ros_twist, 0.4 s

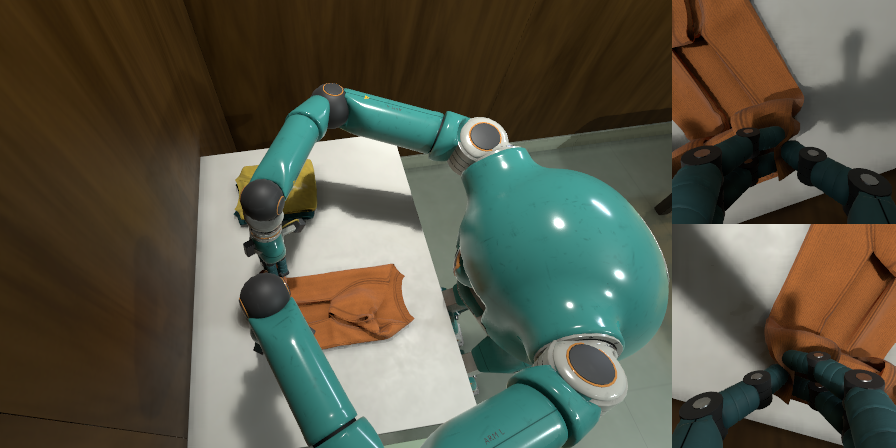R 567 -79 891, 12 9 -99, -48 88 2, 0, tips 0 -5 142, 12 7 145, -12 8 145. L 567 55 891, 11 -9 -99, 52 85 -1, 0, tips 0 6 142, 12 -7 144, -12 -8 144. Base. Camera 451 292 1660, -5 -52 -85, -99 13 -2

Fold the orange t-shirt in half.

right_twist: {linear: {x: -0.071, y: -0.001, z: 0.067}, angular: {x: 0.00, y: -0.17, z: 0.05}}
right_gripper: {position: 0.000}
right_thumb: {thumb_x: 0.000, thumb_y: 0.000, thumb_z: 0.000}
right_index: {index_x: 0.000, index_y: 0.000, index_z: 0.000}
right_middle: {middle_x: 0.000, middle_y: 0.000, middle_z: 0.000}
left_twist: {linear: {x: -0.069, y: 0.000, z: 0.066}, angular: {x: 0.00, y: -0.17, z: -0.04}}
left_gripper: {position: 0.000}
left_thumb: {thumb_x: 0.000, thumb_y: 0.000, thumb_z: 0.000}
left_index: {index_x: 0.000, index_y: 0.000, index_z: 0.000}
left_middle: {middle_x: 0.000, middle_y: 0.000, middle_z: 0.000}
cmd_vel: {linear: {x: 0.000, y: 0.000}, angular: {z: 0.000}}
